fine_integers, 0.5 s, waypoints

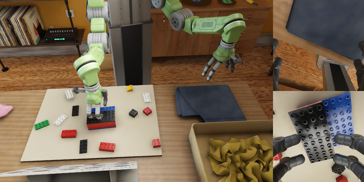R 486 -273 97, 0 3 -100, -93 36 2, 48, tips 18 -34 133, 18 31 131, -18 31 131, -18 -31 131. L 427 327 143, 0 0 -100, 20 -98 0, 126, tips 18 74 147, 18 -74 147, -18 -74 147, -18 74 147. Base. Camera 1120 -236 824, -69 15 -71, 23 97 -2
48562,-27280,9686,-17606,25821,489,4836,1831,-3371,13278,1842,3065,13142,-1842,3118,13126,-1842,-3084,13116,42695,32709,14306,31204,3220,-34,12610,1842,7400,14657,1842,-7408,14653,-1842,-7408,14653,-1842,7407,14654,0,0,0

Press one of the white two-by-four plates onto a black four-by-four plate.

46277,-34562,9634,-6899,30510,217,4315,1830,-3050,13097,1842,2654,13016,-1842,2639,12997,-1842,-2636,12987,42711,32689,14300,31210,3221,-36,12610,1842,7402,14656,1842,-7409,14653,-1842,-7409,14653,-1842,7410,14652,6,15,4
